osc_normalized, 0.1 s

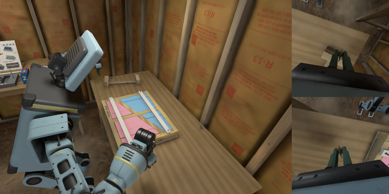R 392 -415 107, 0 0 -100, -39 92 0, 15. L 368 576 108, 0 1 -100, -8 100 1, 15. Base. Camera 203 -805 843, 35 73 -59, 91 -40 4

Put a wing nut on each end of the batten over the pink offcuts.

[0.003, 0.102, 0.001, -0.001, -0.001, 0.016, 0.85, 0.014, -0.168, -0.003, 0.000, -0.002, -0.031, 0.85, 0.000, 0.000, 0.000]
